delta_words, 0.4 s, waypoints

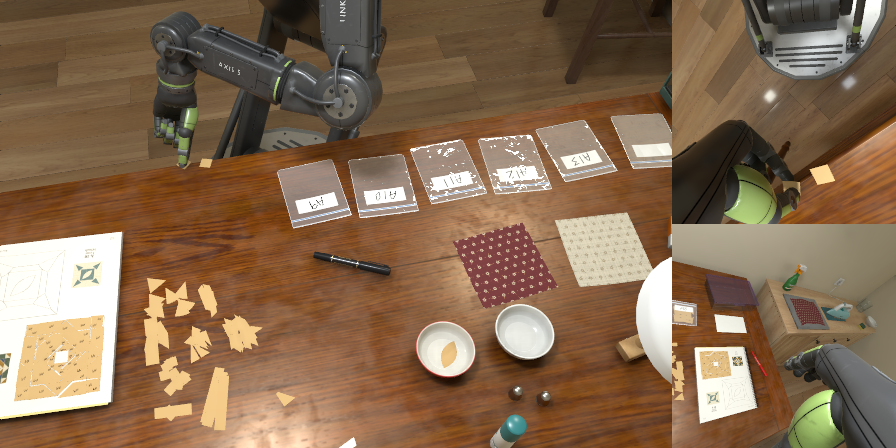R -337 331 583, 0 100 0, -55 0 -83, 96, tips 15 -12 123, 21 106 124, 4 106 125, -13 107 122, -28 104 102. L -273 844 699, -7 63 -77, 21 -75 -63, 0, tips 15 -35 123, 17 -52 123, 6 -44 68, -9 -40 61, -21 -40 55. Camera 846, 0 83 55, 100 0 0

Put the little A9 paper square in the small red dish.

R right 0 tipaway 0 L up 3 near 1 tipaway 0t501491498i500502500m500500495r500499496l500499497
